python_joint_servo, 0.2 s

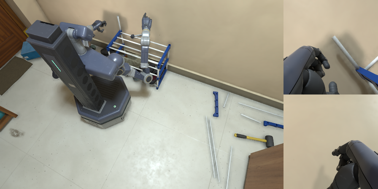R joints 52 47 -29 116 53 -54 -2, 553 -255 685, 83 25 -50, 48 14 86, 70, tips 15 -13 123, 15 102 125, 6 43 75, -10 40 66, -21 39 59. L joints -9 27 27 113 36 -76 -35, 559 170 510, 58 -27 -76, -69 33 -64, 18, tips 17 -24 106, 17 -70 107, 7 -44 74, -10 -40 66, -22 -39 59. Torso joints 19. Base. Camera -533 -692 1586, 43 21 -88, 36 -93 -5
right.servo_j([0.902, 0.829, -0.508, 2.019, 0.917, -0.943, -0.043])
right.gripper.move(0.070)
right.move_thumb(0.015, -0.013, 0.123)
right.move_index(0.015, 0.102, 0.125)
right.move_middle(0.006, 0.043, 0.075)
right.move_ring(-0.010, 0.040, 0.066)
right.move_little(-0.021, 0.039, 0.059)
left.servo_j([-0.164, 0.478, 0.478, 1.977, 0.634, -1.334, -0.614])
left.gripper.move(0.018)
left.move_thumb(0.017, -0.024, 0.106)
left.move_index(0.017, -0.070, 0.107)
left.move_middle(0.007, -0.044, 0.074)
left.move_ring(-0.010, -0.040, 0.066)
left.move_little(-0.022, -0.039, 0.059)
torso.move(0.019)
base.move(0.000, 0.000, 0.000)

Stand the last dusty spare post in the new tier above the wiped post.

right.servo_j([0.985, 0.791, -0.488, 2.041, 0.871, -0.935, -0.048])
right.move_index(0.015, 0.105, 0.124)
right.move_ring(-0.010, 0.040, 0.067)
left.servo_j([-0.165, 0.477, 0.478, 1.977, 0.633, -1.333, -0.614])
left.move_thumb(0.017, -0.023, 0.106)
left.move_index(0.017, -0.069, 0.107)
left.move_middle(0.007, -0.044, 0.075)
left.move_little(-0.021, -0.040, 0.059)
